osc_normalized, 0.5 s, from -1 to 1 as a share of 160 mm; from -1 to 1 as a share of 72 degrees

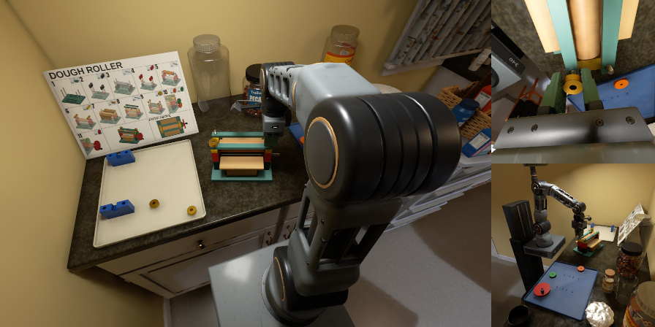R 418 -72 159, 0 0 -100, 95 -32 0, 25. Base. Camera 12 142 602, 59 -20 -78, -32 -95 0

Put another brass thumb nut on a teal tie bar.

[-0.001, 0.001, -0.066, 0.000, 0.000, 0.000, 1.00, 0.000, 0.000, 0.000]
